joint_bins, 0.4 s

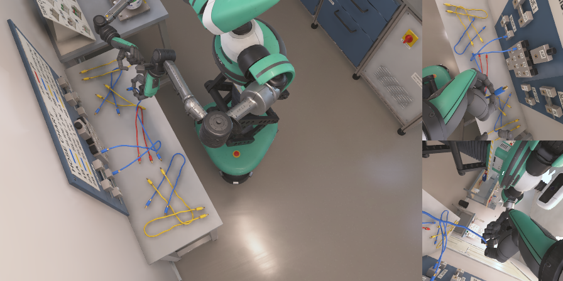R joints 78 67 -71 97 -21 79 17, 450 -138 1101, 36 89 -29, -93 37 0, 14, tips 17 27 107, 17 67 108, 6 43 74, -10 40 66, -21 39 60. L joints 110 23 -90 114 -112 87 19, 479 -60 1100, 60 -62 -51, -17 -72 67, 0, tips 17 -37 107, 20 -52 109, 6 -45 62, -10 -43 55, -22 -42 51. Torso joints 268. Base. Camera 498 672 2209, -15 -33 -93, -88 48 -2

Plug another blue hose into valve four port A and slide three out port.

128 128 128 128 128 128 128 37 128 128 128 128 128 128 128 128 128 128 128 128 128 128 128 147 132 158 102 158 130 76 0 129 121 122 130 134 122 128 128 128 128 128 128 128 128 128 128 128 128 128
